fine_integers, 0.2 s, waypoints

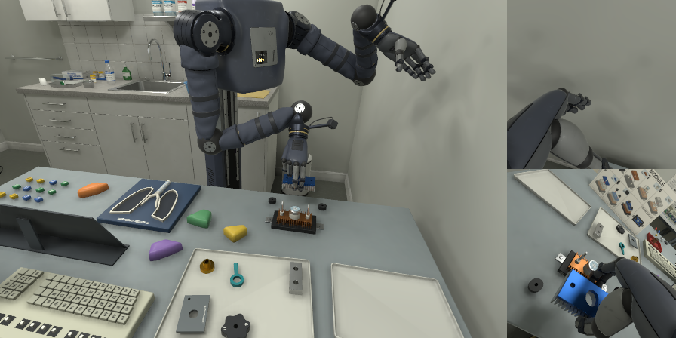R 348 -87 93, 0 0 -100, 51 -86 0, 51, tips 15 13 124, 23 79 125, 6 79 125, -10 42 56, -22 41 51. L 531 183 420, 60 -45 -66, -50 -86 13, 96, tips 15 12 123, 21 -106 124, 4 -106 125, -13 -107 122, -28 -104 102. Base. Camera 758 -741 535, -60 65 -46, 73 68 0
34757,-8710,9265,-30275,-8314,-18,5094,1477,1301,12438,2342,7892,12533,590,7897,12505,-973,4214,5641,-2151,4089,5128,53120,18271,42000,25294,-6052,10709,9600,1503,1197,12309,2110,-10564,12424,400,-10618,12530,-1256,-10691,12154,-2815,-10436,10223,0,0,0

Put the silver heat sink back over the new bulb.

35988,-10906,11356,-30246,-8429,-2,3625,1575,3113,12160,2268,7019,12440,643,7018,12309,-981,4229,5603,-2067,3993,5201,53044,18219,42049,25297,-6051,10710,9600,1502,1195,12310,2110,-10562,12425,400,-10616,12531,-1257,-10690,12154,-2815,-10435,10223,0,-20,6
